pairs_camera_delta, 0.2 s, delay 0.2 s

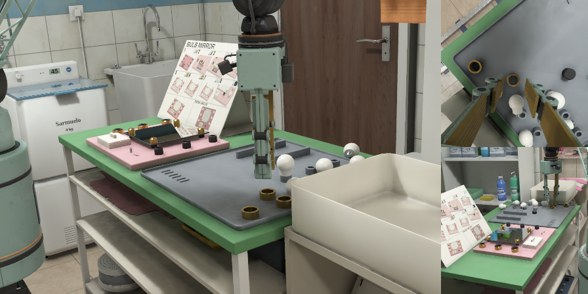R 92 32 1136, 5 95 29, 20 -30 93, 47. Base. Camera 430, -7 -96 -27

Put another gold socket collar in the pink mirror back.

position x=+3 y=+20 z=+3 rotation rx=-1.1 ry=+0.9 rz=-0.6 | base forward=+0 left=+0 turn_left=+0.0
